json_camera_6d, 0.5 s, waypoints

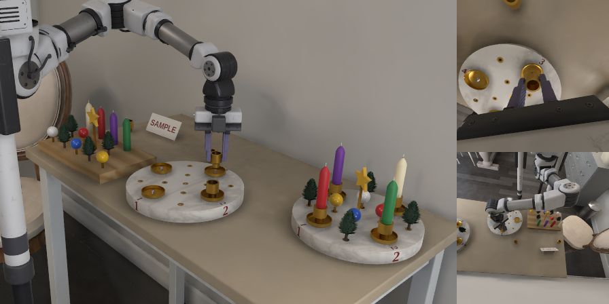R -30 10 1318, -4 93 36, 100 1 10, 28. Base. Camera 575, 5 -93 -37
{"arm": {"position": [-0.030, 0.010, 1.318], "rotation": [-0.086, -0.366, 0.927, 0.995, 0.009, 0.096], "gripper": 0.028}, "base": [0.000, 0.000, 0.000]}

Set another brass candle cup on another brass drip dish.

{"arm": {"position": [-0.032, 0.018, 1.320], "rotation": [-0.084, -0.365, 0.927, 0.996, 0.009, 0.094], "gripper": 0.000}, "base": [0.000, 0.000, 0.000]}
